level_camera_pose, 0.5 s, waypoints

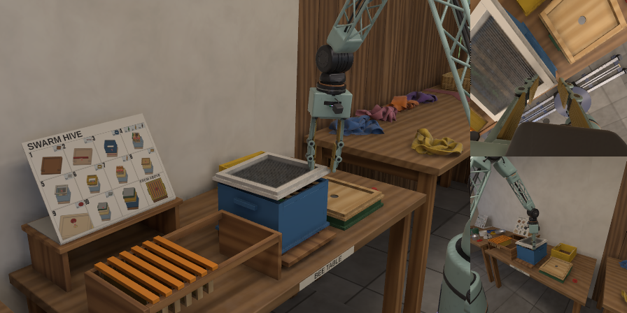R 277 610 1636, -6 100 -1, 100 6 5, 55. Base. Camera 874, 0 34 94, 100 1 0
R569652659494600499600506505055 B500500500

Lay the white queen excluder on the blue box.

R569655659493600500600507505033
